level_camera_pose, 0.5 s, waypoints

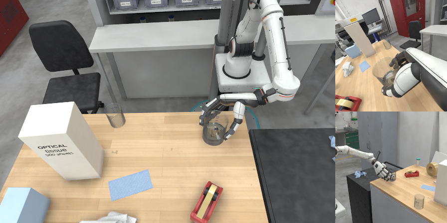R 131 750 496, -53 59 -61, -75 -1 66, 83, tips 21 15 177, 29 119 178, 5 119 178, -18 115 172, -39 125 156. Camera 846, -6 79 62, 100 7 0
R533688374447559439425499566083t500500500i500500500m500500500r500500500l500500500

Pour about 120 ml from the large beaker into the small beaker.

R508684388438560449435497576069t503529497i500483499m500490498r501497500l500502499
